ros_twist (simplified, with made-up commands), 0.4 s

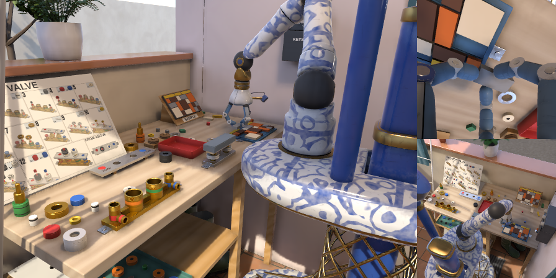R 372 -218 839, 0 0 -100, 13 99 0, 24, tips 0 -19 132, 17 9 133, -18 10 133. Base. Camera -123 893 1193, 47 -82 -32, -86 -50 3

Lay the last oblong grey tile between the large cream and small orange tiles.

twist: {linear: {x: -0.023, y: -0.087, z: -0.062}, angular: {x: 0.01, y: -0.01, z: 0.18}}
gripper: {position: 0.009}
thumb: {thumb_x: 0.000, thumb_y: 0.000, thumb_z: 0.000}
index: {index_x: 0.000, index_y: 0.000, index_z: 0.000}
middle: {middle_x: 0.000, middle_y: 0.000, middle_z: 0.000}
cmd_vel: {linear: {x: 0.000, y: 0.000}, angular: {z: 0.000}}
